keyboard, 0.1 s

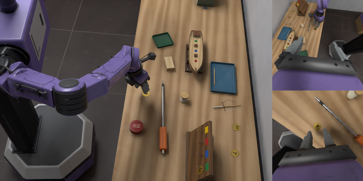R 31 1113 844, 24 97 7, 70 -12 -70, 38. L -9 841 1160, 6 63 -78, -99 16 5, 94. Base. Camera 1170, 0 80 60, 100 -1 0

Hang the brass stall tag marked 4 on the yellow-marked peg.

R> d5 f6 w3 k1 j3 x1
